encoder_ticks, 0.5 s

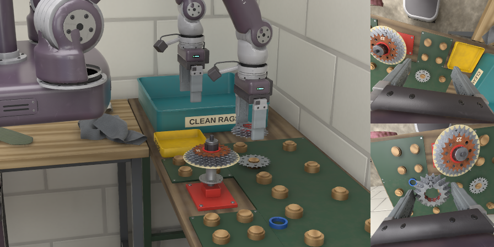R joints -15 37 30 82 1 31 13, 472 -80 205, -1 1 -100, -1 100 1, 84. L joints -4 26 28 106 -2 20 5, 402 169 227, -1 1 -100, 1 100 1, 94. Torso joints 889. Base. Camera -35 -1293 670, 26 91 -33, 96 -28 0
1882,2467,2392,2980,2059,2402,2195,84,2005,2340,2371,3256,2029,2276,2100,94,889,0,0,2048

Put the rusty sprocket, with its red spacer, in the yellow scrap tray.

2016,2575,2323,2845,2045,2496,2073,72,1770,2431,2350,3152,2065,2308,2290,94,889,0,0,2048
